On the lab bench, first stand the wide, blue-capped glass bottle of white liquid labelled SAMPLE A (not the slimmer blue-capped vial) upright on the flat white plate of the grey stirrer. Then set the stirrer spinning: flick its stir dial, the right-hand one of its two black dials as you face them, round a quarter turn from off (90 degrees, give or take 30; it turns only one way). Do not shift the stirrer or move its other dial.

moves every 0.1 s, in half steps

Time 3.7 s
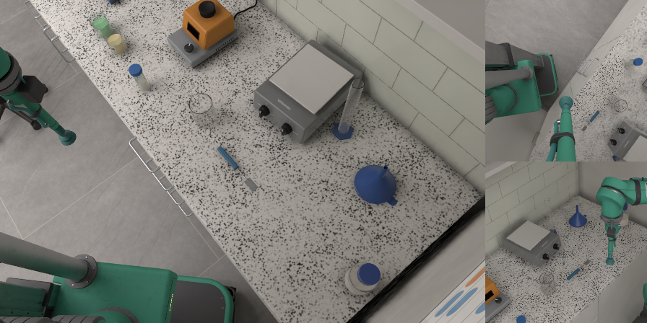C566 R396669340500600500512500599040e395613246

R500498497
R512502495497498500500
R528510489494494500500
R548522482489488499500
R571530475483482499500
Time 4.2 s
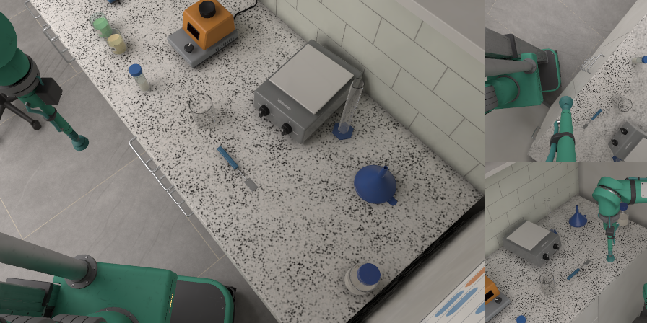C566 R404673337500600493505507600040e395614247

R587538471477478499500
R591540467477478499500
R591542467476476497500
R594540468476476497500
R593542469476476497500
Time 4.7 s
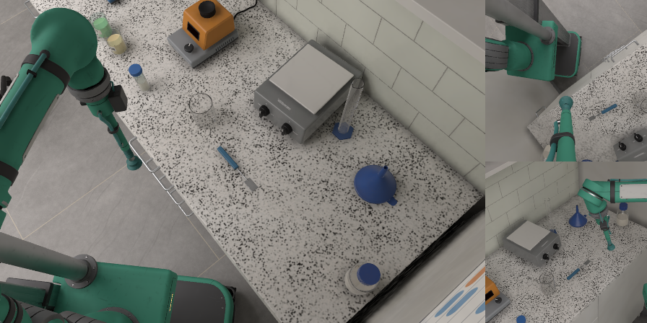C566 R430684329504596472483528595040e399615257

R594542468475474496500
R594540468475474496500
R593540469476476497500
R593540469476476497500
R593540469475474496500
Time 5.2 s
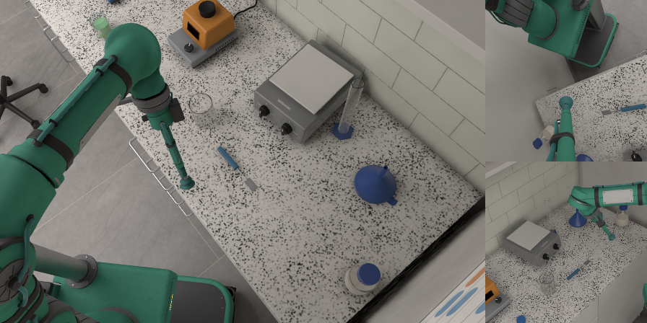C566 R453695322513588455465547581040e406618268

R593540469478474496500
R591542467478476496500
R593542466478476496500
R593540469476474497500
R591540467476474497500
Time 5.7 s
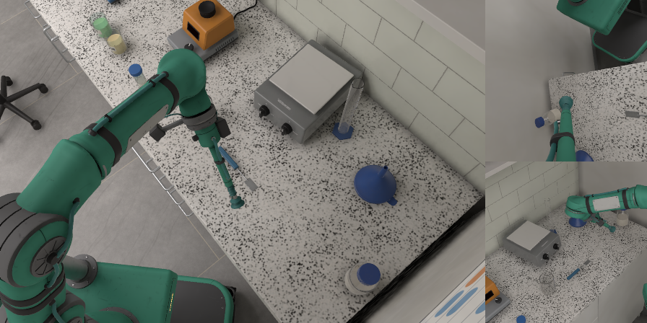C566 R482708313528574439448565555040e414623278

R591540467478476496500
R593540466478476496500
R591542467479476497500
R590542466479476497500
R591540465479476497500
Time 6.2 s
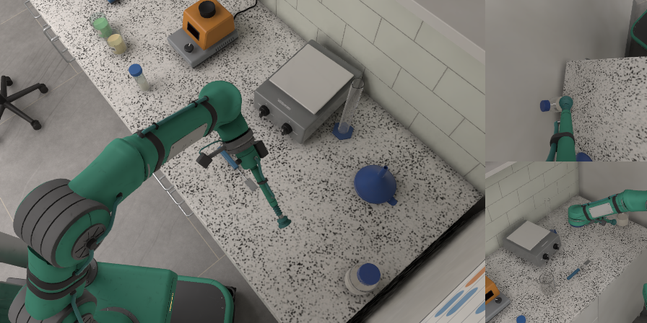C566 R508720304543560433439574528040e424630285

R590540466479476497500
R590542466480476496500
R589542464480476496500
R586540464480476496500
R573532471483480496500
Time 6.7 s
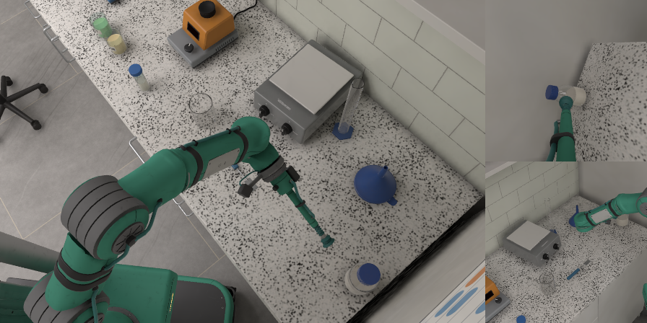C566 R533732295558546433438578499040e436638289

R554524476487486498500
R534514484493490498500
hold
R500498497
hold
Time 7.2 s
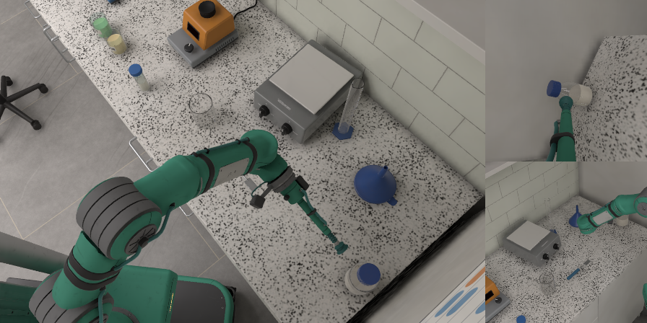C566 R539735293562542434438578492040e440641289

R499498499
hold
hold
R497496497
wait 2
R502498496
R507506486
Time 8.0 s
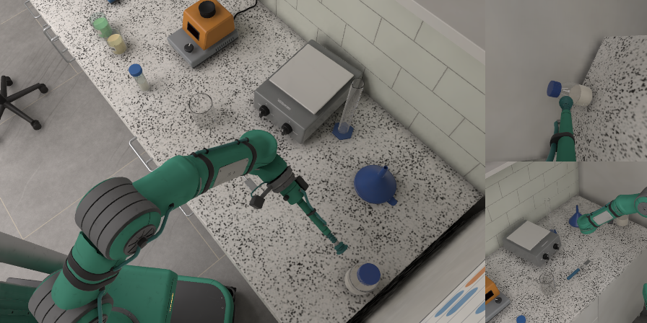C566 R539735292562542434439578492040e440641289

R514516477500500500460
R522522467
R528524465
R525520468
R519512476
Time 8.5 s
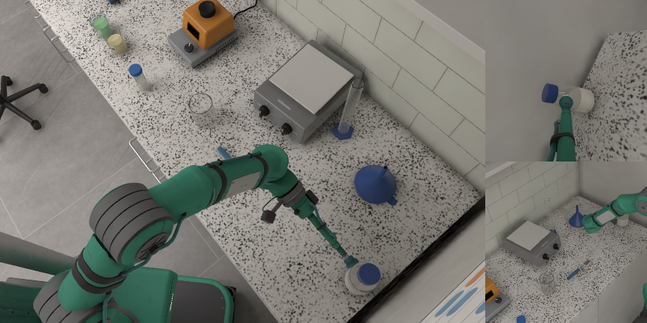C566 R545741285562542434438578492000e445643287

R512506484
R508504491
R502504493
hold
hold
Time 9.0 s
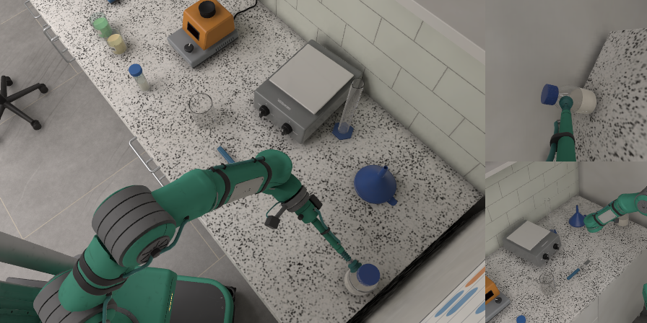C566 R547742283562543435439579493000e446644286

R502486496
R499466499
R496438511499496499500
R490420525499492499500
R483414544501488499500
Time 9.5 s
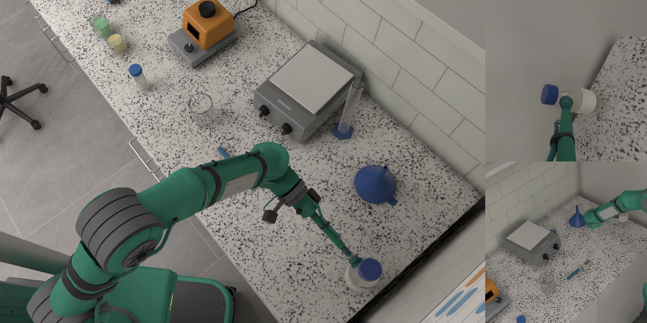C566 R545730286564542436439578490000e441638283

R476418561501484499500
R473428572499482499500
R474438579499478499500
R475446586500476500500
R475454589500476500500
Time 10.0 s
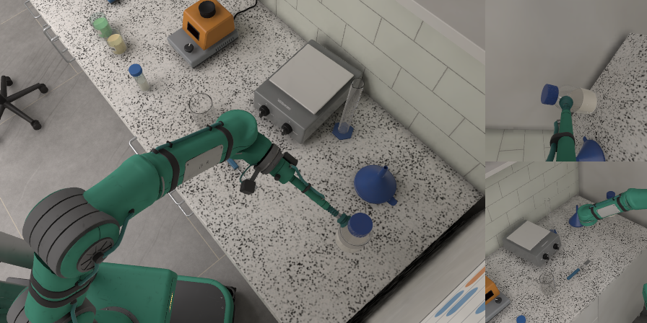C566 R538712307575542450442578479000e427630281

R476462593500474500500
R477466595499474499500
R478468596500474497500
R481474599500472500500
R481480599500472500500
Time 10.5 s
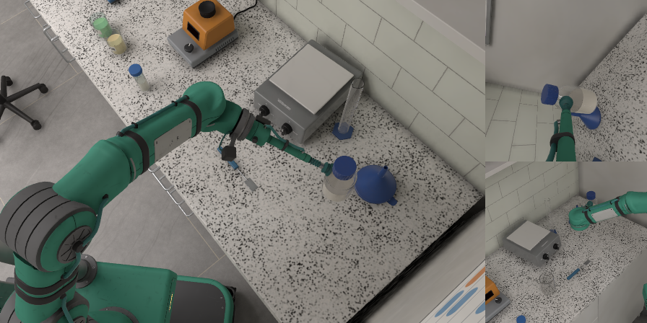C566 R531703334585542470449578465000e420628283

R481484599500472500500
R485486601501472499500
R488488601501472499500
R488492601500472500500
R489494603500472500500
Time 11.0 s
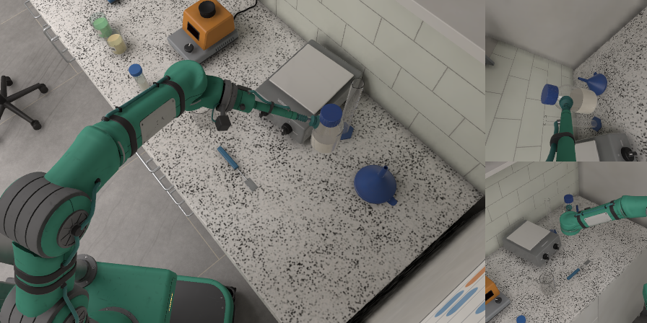C566 R525700363590543493459578453000e418630288

R491496604501470499500
R494502602501470499500
R496506602501472499500
R498510603501472499500
R499514602501472499500
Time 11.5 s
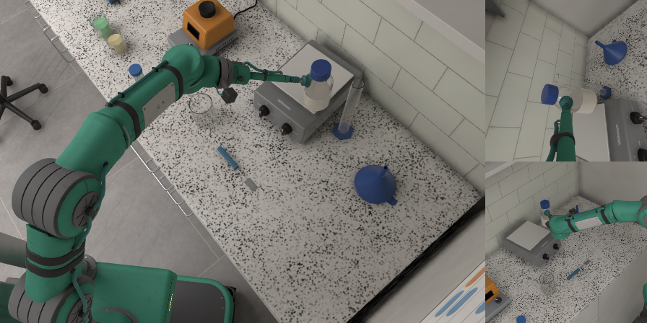C566 R523702392589543517473578444000e419635297

R502520599501472499500
R506530588501476499500
R507536574501480499500
R507536547501486499500
R506532522500492500500
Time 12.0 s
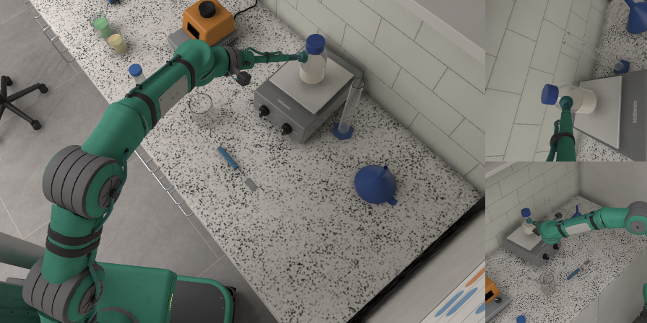C566 R523711415584542534485578440000e423644306

R504518504500496500500
hold
hold
R503496497501500499500
hold
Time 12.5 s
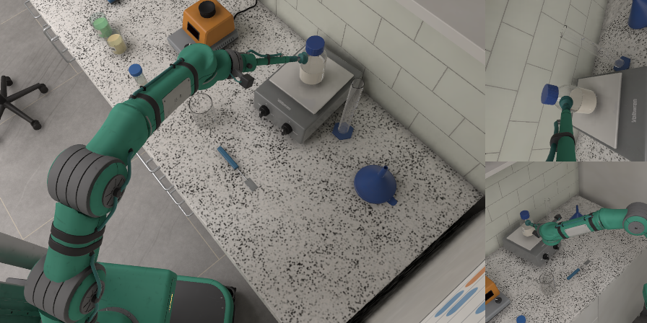C566 R523713416583542536486578439000e424645307

hold
hold
hold
R503496497
R504496496
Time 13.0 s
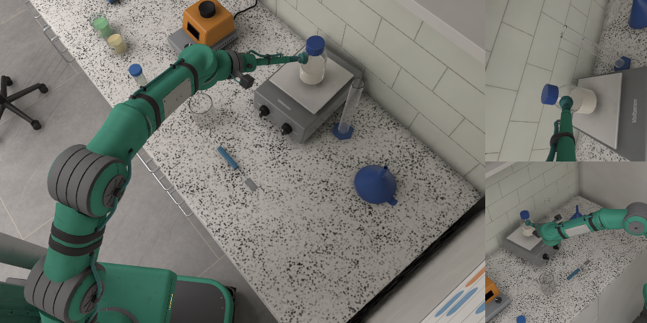C566 R523713416583542536486578439000e424645307

hold
hold
hold
R501504499
R501510499
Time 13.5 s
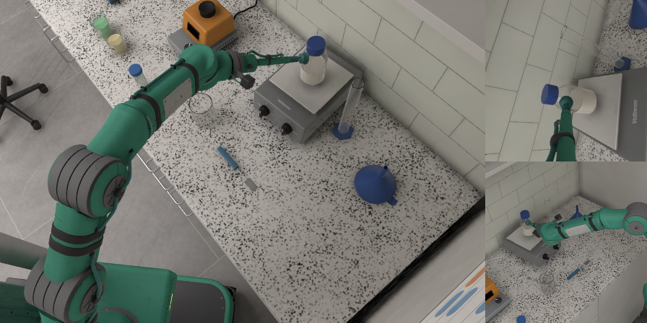C566 R524714416583542536486578439000e424646307

R501512499
R503510497500500500530
R503508497
hold
R500504497
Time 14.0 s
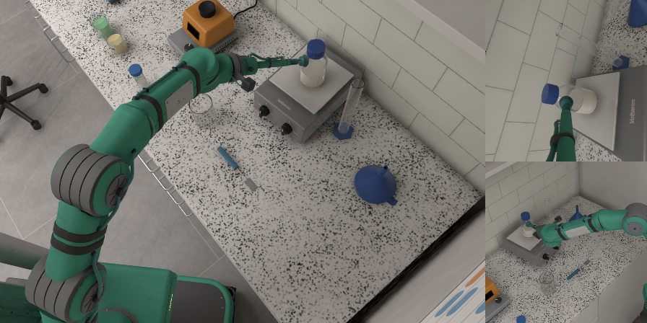C566 R524716416583542536486578439040e424646307

hold
hold
R500498497
hold
hold
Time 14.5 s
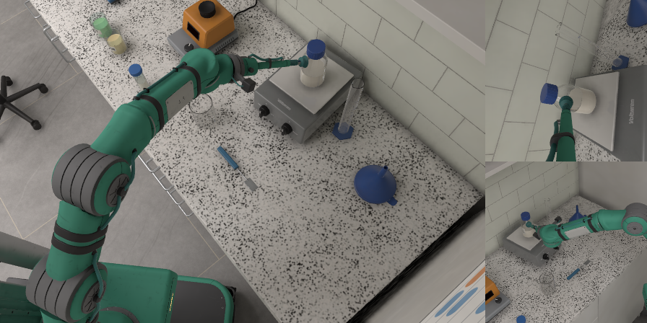C566 R524717416583542536486578439040e424647307

hold
hold
R499498499
R497498497
hold
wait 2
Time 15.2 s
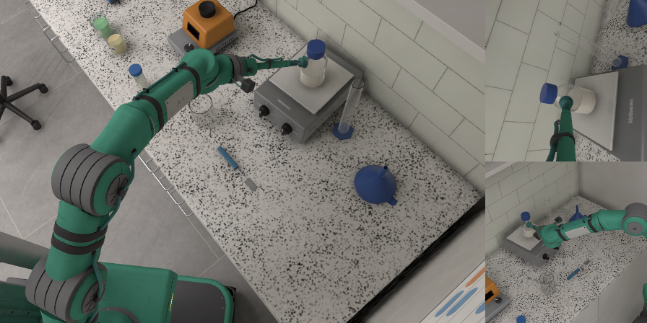C566 R524717416583542536486578439040e424646307

R488492484499498501500
R472488466496498504500
R458484441491496505500
R453490419485492508500
R454500402481490512500
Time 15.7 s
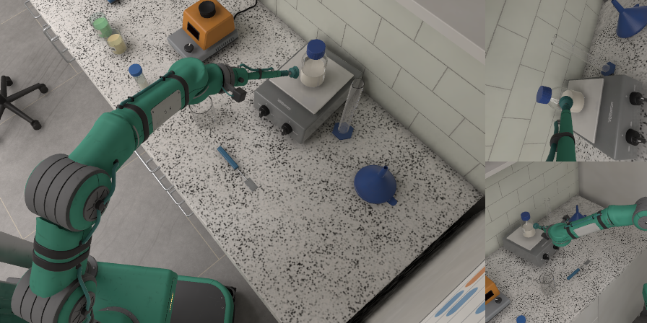C566 R516715404580547536486574434040e419636297

R460514397476490516500
R469532399474490515500
R479548404472488517500
R487566413471488518500
R490580426472488517500
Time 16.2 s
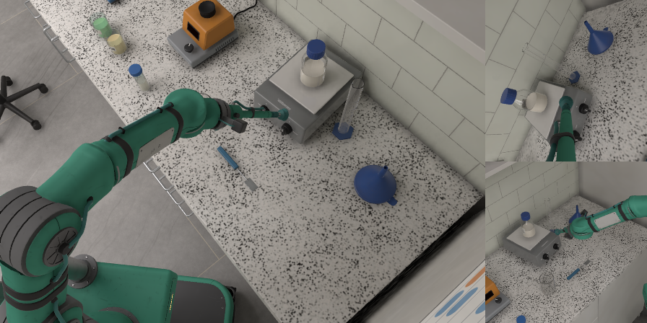C566 R508726377569566531486554417040e416626281

R495594446474488515500
R498594462475490514500
R498580480481492512500
R499558490487494509500
R499528496
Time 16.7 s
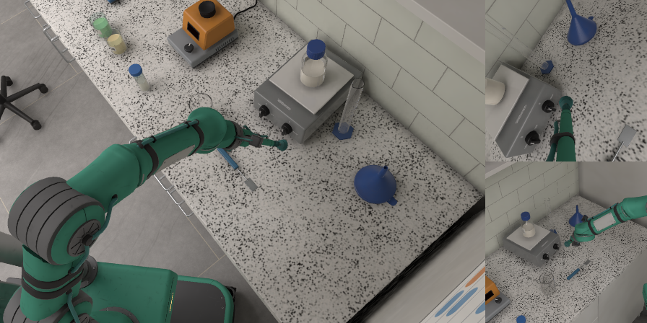C566 R508749369558578522490534407040e423630286

R500506497
R499498499500500500500
R499498499
R500500500
R505512506
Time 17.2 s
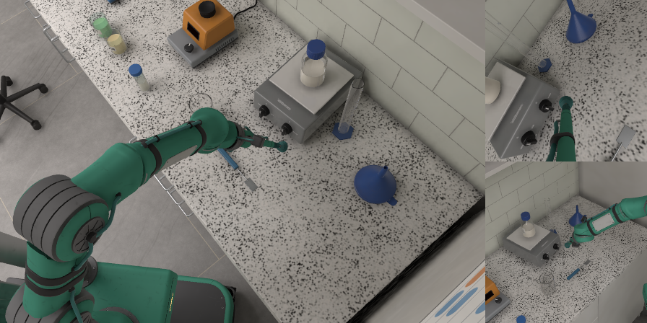C566 R508750369557579522490534406040e423631287

R510526515
R516530521
R517522525
R506512524
R493504522
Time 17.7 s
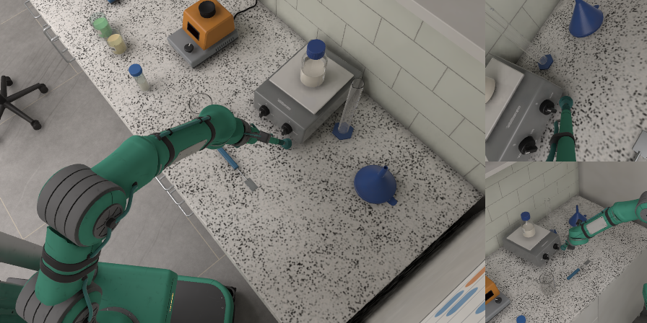C566 R511757375557579522489533406040e427637294

R486498518
R484498515
R484496515
R486494515
R489492512
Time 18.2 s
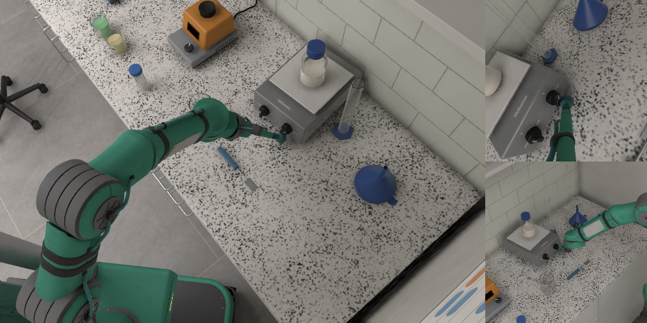C566 R507757380557579522490534406040e425638296

R491490508
R494490505
R496490504
R492494497
R488496489
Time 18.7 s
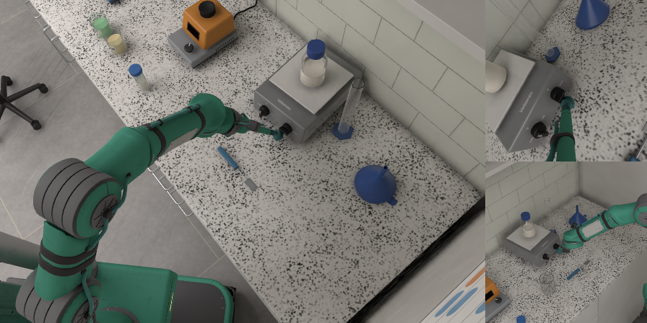C566 R505756381557579522490534406040e424637296

R485498484
R483492481
R481474479
R483452481
R487428485
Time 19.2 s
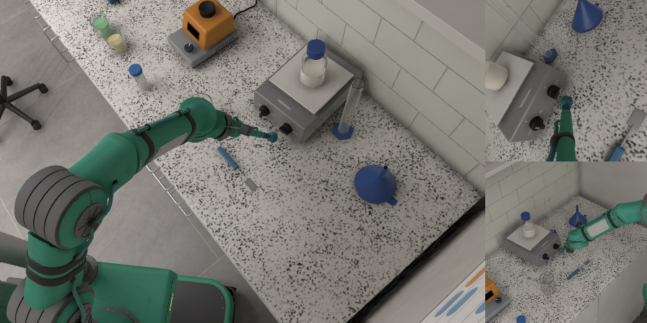C566 R500750376558579522490534406040e420632291

R491412490
R492406491
R493410493
R495426494
R495448494
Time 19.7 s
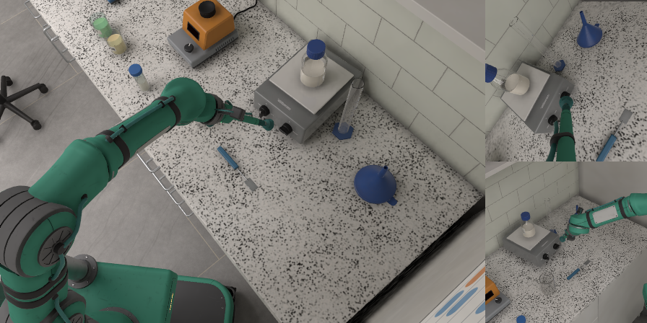C566 R498727375558579522490534406040e415624280

R499472496
hold
hold
hold
hold
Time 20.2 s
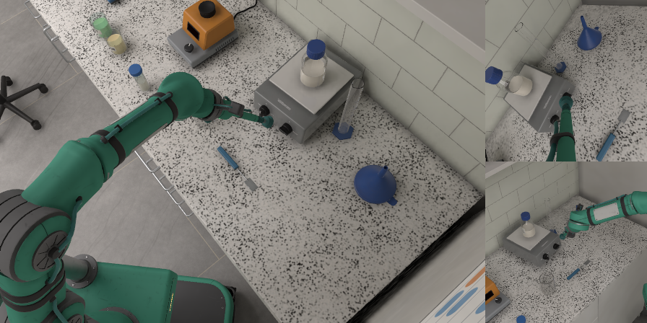C566 R498724374557579522490534406040e414624279

hold
hold
hold
hold
hold
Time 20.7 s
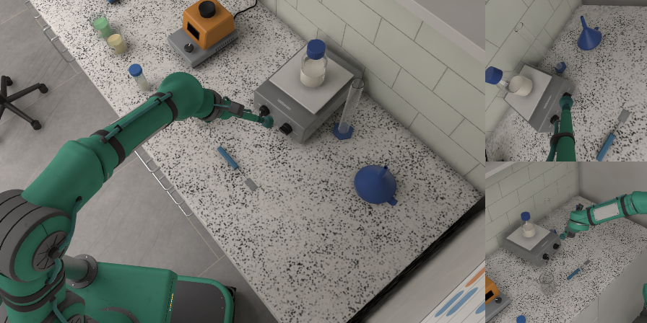C566 R498724374557579522490534406040e414624279

done
